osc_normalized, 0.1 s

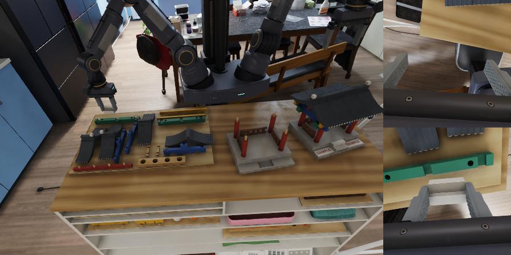R 232 -584 77, 0 0 -100, -23 -97 0, 49. L 339 371 287, 0 0 -100, 0 -100 0, 110. Base. Camera 1066 -274 650, -73 5 -68, 14 99 -8

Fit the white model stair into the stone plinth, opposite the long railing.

[0.081, 0.119, 0.027, -0.003, 0.001, 0.007, 0.29, 0.000, 0.000, 0.000, 0.000, 0.000, 0.000, -1.00, 0.000, 0.000, 0.000]
